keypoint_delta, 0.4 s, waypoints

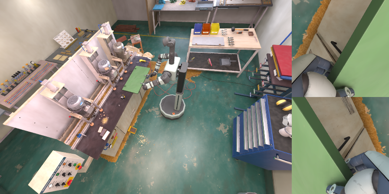R -248 1506 1427, -98 -8 21, -7 100 2, 13, tips 13 28 104, 18 53 105, 4 53 105, -11 53 102. L -314 1505 1262, -85 -6 53, 7 -100 0, 13, tips 13 -28 104, 18 -53 106, 3 -53 105, -10 -53 102. Base. Camera 1515, -13 83 54, 99 15 0

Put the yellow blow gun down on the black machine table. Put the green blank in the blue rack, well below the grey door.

R500500500501495500500504500t500498499i500503500m500502499r500502500 L500499500500495500500504500t500502500i500499500m500498499r500498499 B501500500
